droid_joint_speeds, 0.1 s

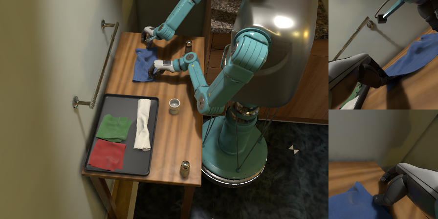R joints 78 14 -116 69 27 -73 139, 613 -161 26, 32 2 -95, 66 -72 21, 45, tips 15 16 124, 21 77 125, 4 77 125. L joints 21 5 -60 86 -54 -79 87, 487 57 28, 50 18 -85, -80 -28 -53, 0, tips 13 -39 125, 18 -49 125, 5 -48 125. Torso joints 303. Base. Camera 83 983 1107, 20 -56 -81, -94 -34 0

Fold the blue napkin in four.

[0.00, 0.00, 0.00, 0.00, 0.00, 0.00, 0.00, 0.53, 0.000, 0.000, 0.000, 0.000, 0.000, 0.000, 0.000, 0.000, 0.000, 0.00, 0.00, 0.00, 0.00, 0.00, 0.00, 0.00, 0.99, 0.000, 0.000, 0.000, 0.000, 0.000, 0.000, 0.000, 0.000, 0.000, 0.000, 0.000, 0.000, 0.00]
